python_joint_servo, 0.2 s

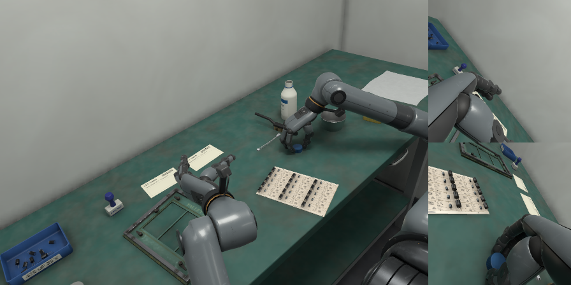R joints 35 50 -21 112 75 -81 -13, 569 -157 921, -1 0 -100, 51 86 -1, 27, tips 17 23 124, 25 65 125, 6 67 125, -13 41 66. L joints -3 52 28 132 -118 53 -79, 518 231 1131, 59 -80 -12, -78 -60 17, 96, tips 17 11 122, 29 -103 124, 6 -105 125, -18 -105 121. Torso joints 574. Camera 16 528 1607, 68 -44 -59, -62 -77 -14
right.servo_j([0.606, 0.864, -0.359, 1.959, 1.301, -1.409, -0.221])
right.gripper.move(0.027)
right.move_thumb(0.017, 0.023, 0.124)
right.move_index(0.025, 0.065, 0.125)
right.move_middle(0.006, 0.067, 0.125)
right.move_ring(-0.013, 0.041, 0.066)
left.servo_j([-0.052, 0.905, 0.484, 2.304, -2.055, 0.917, -1.387])
left.gripper.move(0.096)
left.move_thumb(0.017, 0.011, 0.122)
left.move_index(0.029, -0.103, 0.124)
left.move_middle(0.006, -0.105, 0.125)
left.move_ring(-0.018, -0.105, 0.121)
torso.move(0.574)

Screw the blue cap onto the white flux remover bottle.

right.gripper.move(0.008)
right.move_thumb(0.019, 0.049, 0.116)
right.move_index(0.024, 0.058, 0.122)
right.move_middle(0.006, 0.057, 0.121)
right.move_ring(-0.013, 0.041, 0.063)
left.move_thumb(0.017, 0.012, 0.123)
left.move_index(0.029, -0.105, 0.124)
